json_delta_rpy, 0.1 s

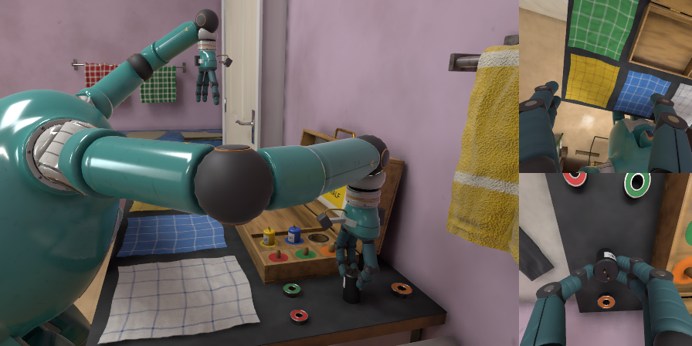R 525 -434 53, 1 1 -100, 21 98 1, 26, tips 0 -23 145, 12 22 147, -12 19 147. L 468 241 347, 0 0 -100, 0 -100 0, 126, tips 0 75 145, 12 -74 147, -12 -74 147. Base. Camera 80 -899 413, 44 86 -25, 89 -45 2

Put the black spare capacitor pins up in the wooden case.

{"right": {"position": {"x": 0.0, "y": 0.0, "z": 3.0}, "grip": 0.09, "thumb": {"thumb_x": 0.0, "thumb_y": 1.7, "thumb_z": 0.2}}}
